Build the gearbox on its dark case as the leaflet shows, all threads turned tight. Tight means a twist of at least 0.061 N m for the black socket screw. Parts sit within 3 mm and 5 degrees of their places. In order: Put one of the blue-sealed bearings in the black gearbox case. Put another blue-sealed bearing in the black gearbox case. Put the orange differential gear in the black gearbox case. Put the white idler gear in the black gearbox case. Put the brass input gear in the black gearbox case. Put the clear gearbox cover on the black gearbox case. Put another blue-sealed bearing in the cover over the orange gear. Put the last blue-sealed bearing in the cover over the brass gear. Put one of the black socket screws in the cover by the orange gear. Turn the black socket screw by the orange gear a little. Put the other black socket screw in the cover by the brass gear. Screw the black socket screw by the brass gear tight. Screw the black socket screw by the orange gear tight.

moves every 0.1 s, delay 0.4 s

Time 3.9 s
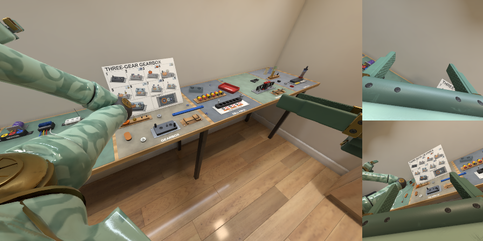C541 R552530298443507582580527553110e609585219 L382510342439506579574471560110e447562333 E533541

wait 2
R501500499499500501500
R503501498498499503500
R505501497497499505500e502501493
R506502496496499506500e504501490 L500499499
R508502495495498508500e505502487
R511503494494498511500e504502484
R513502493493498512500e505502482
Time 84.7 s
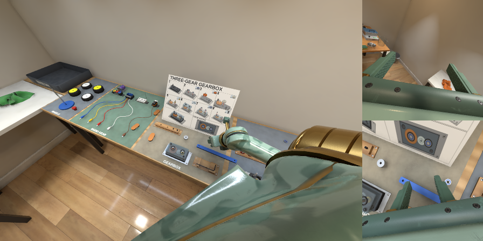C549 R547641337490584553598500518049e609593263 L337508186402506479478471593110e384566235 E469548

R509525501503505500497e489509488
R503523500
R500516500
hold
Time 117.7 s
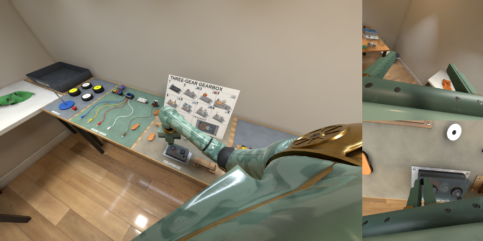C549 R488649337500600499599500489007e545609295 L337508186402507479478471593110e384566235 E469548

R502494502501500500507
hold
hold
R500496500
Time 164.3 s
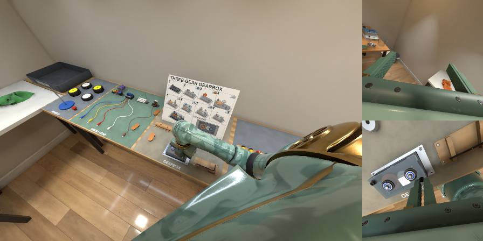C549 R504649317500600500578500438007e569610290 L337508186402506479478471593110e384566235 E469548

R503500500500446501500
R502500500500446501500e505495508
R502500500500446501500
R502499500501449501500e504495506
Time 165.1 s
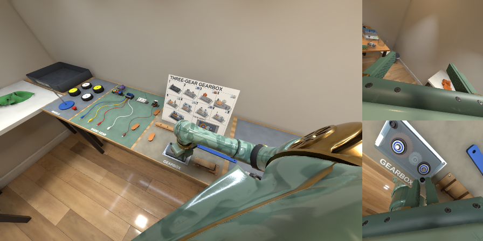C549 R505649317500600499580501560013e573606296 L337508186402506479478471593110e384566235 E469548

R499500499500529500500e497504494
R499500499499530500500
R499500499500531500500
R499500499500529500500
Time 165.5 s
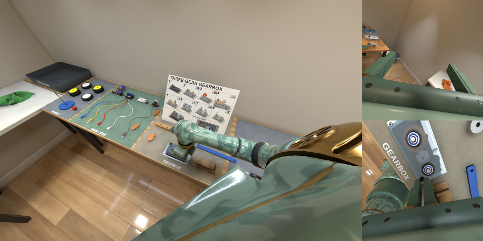C549 R506649317500600500564500577006e574605297 L337508186402506479478471593110e384566235 E469548

R499500499500518500500e497503496
hold
R500500500
hold
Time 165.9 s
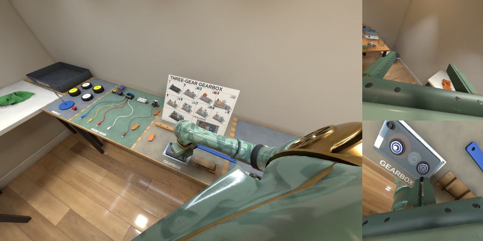C549 R505649317500600500590500543006e573606295 L337508186402506479478471593110e384566235 E469548

R500500500500503500500
R499500500500517500500
R499500500499530500500e496504495
R499500500499524500500
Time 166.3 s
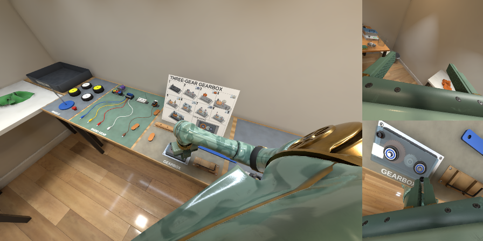C549 R505649317500600500596500528007e572607294 L337508186402506479478471593110e384566235 E469548

hold
hold
hold
R499500500500518500500
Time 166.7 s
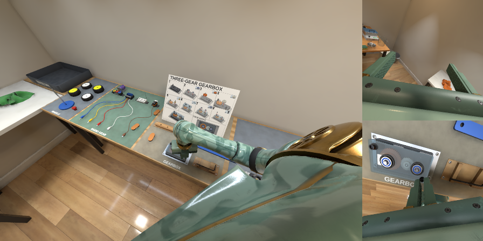C549 R505649317500600499600500500007e572607294 L337508186402506479478471593110e384566235 E469548

R499500500500532500500e496504494
R499500500500525500500
hold
hold
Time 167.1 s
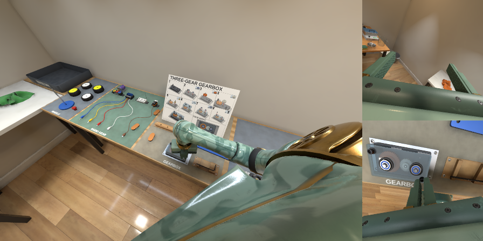C549 R505649317500600499600500494007e571608293 L337508186402506479478471593110e384566235 E469548

hold
hold
R500500500500517500500
R499500500500532500500e495503494
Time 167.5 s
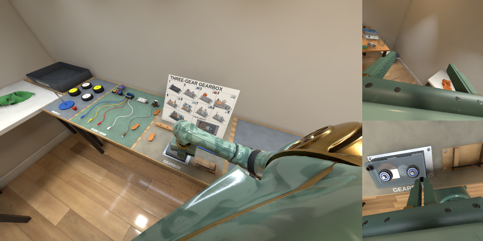C549 R504649317500600499594500466006e570609292 L337508186402506479478471593110e384566235 E469548

R499500500500525499500
hold
hold
hold
hold
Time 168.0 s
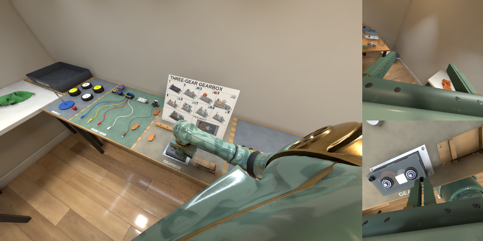C549 R504649317500600500581500441006e570610290 L337508186402506479478471593110e384566235 E469548

R500500500500501500500
R500500500500499501510
R501500500500480501506
R502500500500458500500e505496507
R503499501500447500500
R503499500500446501500e506494508
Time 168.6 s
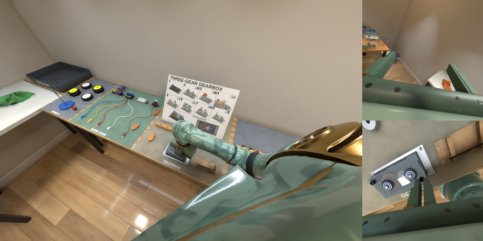C549 R504649317500600500579500439006e569610290 L337508186402506479478471593110e384566235 E469548

R503499500500446501500
R502500500501446501500
R502500500501445501500e505495507
R502500500500449501500
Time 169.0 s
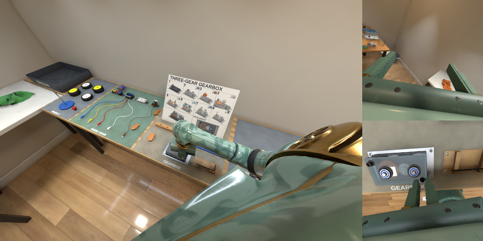C549 R504649317500600499599500484012e571608293 L337508186402506479478471593110e384566235 E469548

R502500500500467500500
R501499500500489500488
R500499499500511500500e499502496
R499499499500526500500
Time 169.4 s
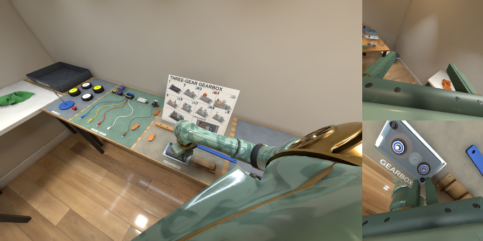C549 R505649317500600500580500560012e573606296 L337508186402506479478471593110e384566235 E469548

R499499499500533500500
R499499499499532500500e497504495
R499499499499521500500
R500499499500508500500
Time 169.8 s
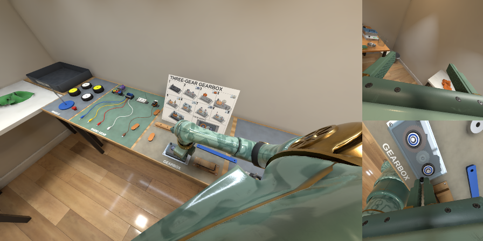C549 R506649317500600500565500576007e574605297 L337508186402506479478471593110e384566235 E469548

hold
hold
R499499499500517500500
R499499499500532500500
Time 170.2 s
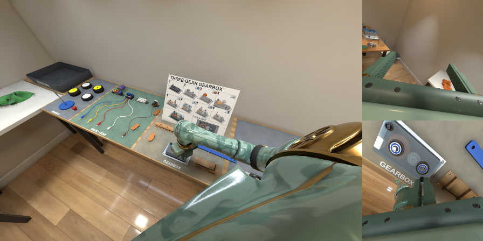C549 R505649317500600499590500544006e573606295 L337508186402506479478471593110e384566235 E469548

R499499500500525500500e496504495
R499500500500510500500
hold
hold
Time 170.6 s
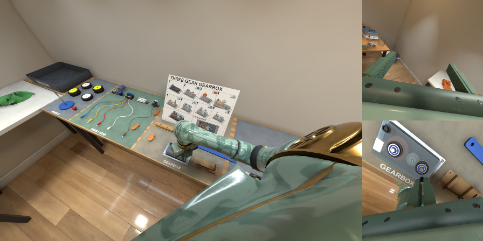C549 R505649317500600500594500534006e573606295 L337508186402506479478471593110e384566235 E469548

hold
hold
R500500500500500500510
R500500500500500500506
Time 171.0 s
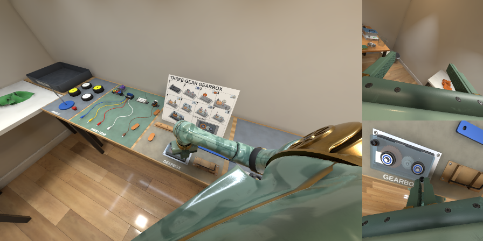C549 R505649317500600500599500512007e572608294 L337508186402506479478471593110e384566235 E469548

hold
hold
R501495500
R501489500
R498485502500497500500
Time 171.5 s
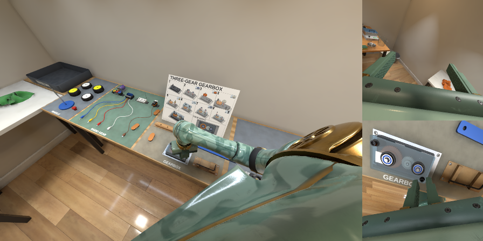C549 R505649317500600500599500512013e572608294 L337508186402506479478471593110e384566235 E469548

R495486506500492500500
R492489510500488500500
R490494512500487500500
R490498512500486500503
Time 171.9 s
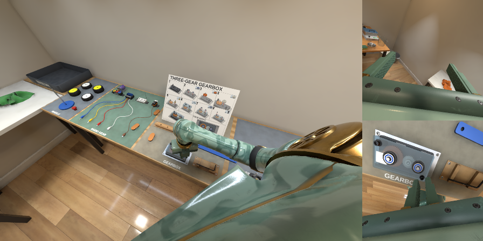C549 R505646317500600500599500513013e572607295 L337508186402506479478471593110e384566235 E469548

R490500511500486500500
R490500512500486501500e487501502
R488499514500484501500e485501502
R488499515500482500500e484499505
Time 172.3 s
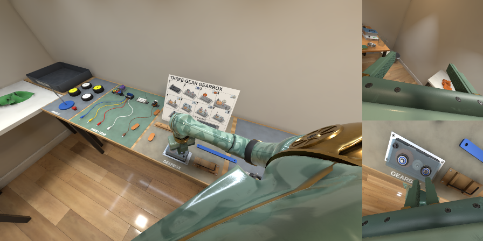C549 R501642321500600500596500529013e569605300 L337508186402506479478471593110e384566235 E469548

R487500516500482500500
R488500514501484501503
R490499512501487501500
R491500511500487500500
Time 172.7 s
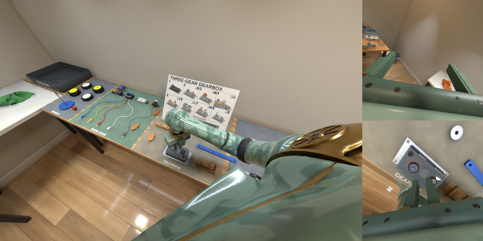C549 R496642327500600499586500550016e563605302 L337508186402506479478471593110e384566235 E469548

R490502512500486500500
R491505511501487501500
R493508508501490501500
R496510505500494500500
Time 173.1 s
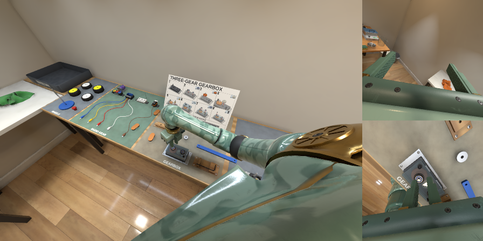C549 R492642333500600499573500568019e557604305 L337508186402506479478471593110e384566235 E469548

R499511502500498500500
R500509500
hold
hold
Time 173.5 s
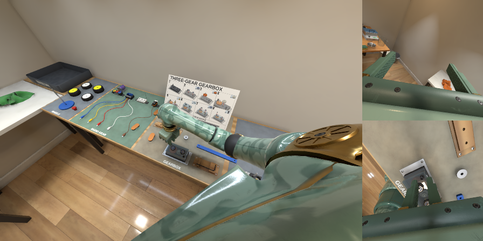C549 R488645337500600499560500580019e552603306 L337508186402506479478471593110e384566235 E469548

R500500500
Re499502497
hold
hold
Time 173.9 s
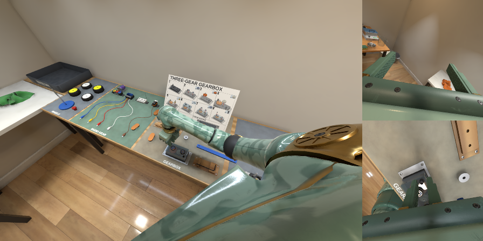C549 R488648337500600499559500580019e552604305 L337508186402506479478471593110e384566235 E469548

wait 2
R500500499500500500481
hold
R501499500
hold
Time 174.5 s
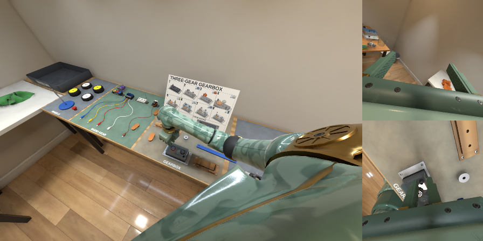C549 R488648337500600499560500580019e551604304 L337508186402506479478471593110e384566235 E469548

R502499501500504500500
R501499501500523500500
R501499501500544499500e495505493
R501499501500555499500
R502499501500557499500e492507489
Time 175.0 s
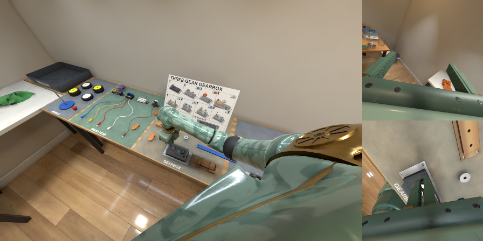C549 R488648337500600499560501580007e552604304 L337508186402507479478471593110e384566235 E469548

R502499502500557499500
R502499502500557499500
R502499502500557499500e488506486
R502499502500557498500
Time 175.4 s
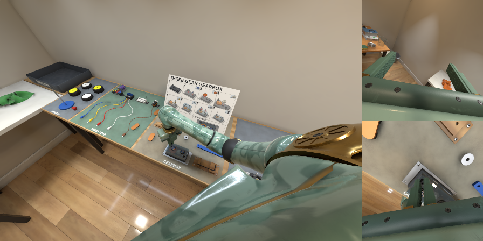C549 R488648337499600499592501539007e550606302 L337508186402507479478471593110e384566235 E469548

R502499502500558498500
R502499502500557499500e483506482
R502499502500557499500
R502499502500557499500
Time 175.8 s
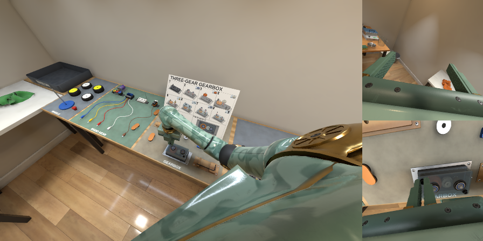C549 R488648337499600499591501458007e546609296 L337508186402507479478471593110e384566235 E469548

R502499502500557499500
R502499502500557499500
R502499502500558498500
R502499502499558499500e479498485
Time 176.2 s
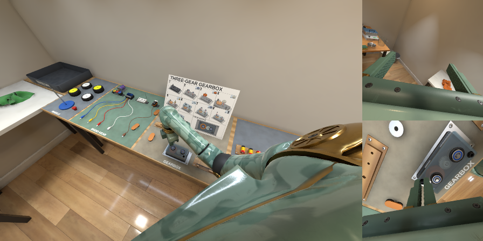C549 R488649337499600499529499404007e539611289 L337508186402507479478471593110e384566235 E469548

R502499502499556499500e489499493
R502499502500557499500e498500499
R502499502500557499500e501500500
R502499502500553499500e501500501
